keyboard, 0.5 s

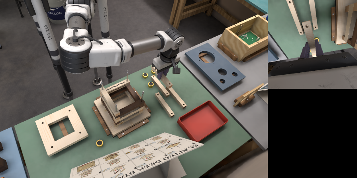R 175 715 564, 0 100 0, -85 0 -52, 19. Base. Camera 841, 5 83 56, 100 -6 0

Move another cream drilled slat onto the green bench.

> d58 f78 w42 x19
